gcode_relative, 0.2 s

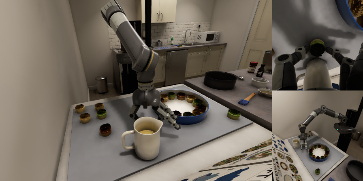R 729 153 54, 0 4 -100, 5 100 4, 49, tips 0 -37 176, 30 124 158, 0 35 178, -30 124 158. Base. Camera 1183 153 435, -90 -9 -43, -8 100 -4

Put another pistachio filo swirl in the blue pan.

G91 G1 X-0.7 Y0.5 Z19.6 A0.0 B0.0 C0.0 S33.5
M100 (thumb) 0.0 1.3 0.1
M100 (index) 0.0 -2.0 1.0
M100 (middle) 0.0 -2.0 0.2
M100 (ring) 0.0 -3.0 2.9
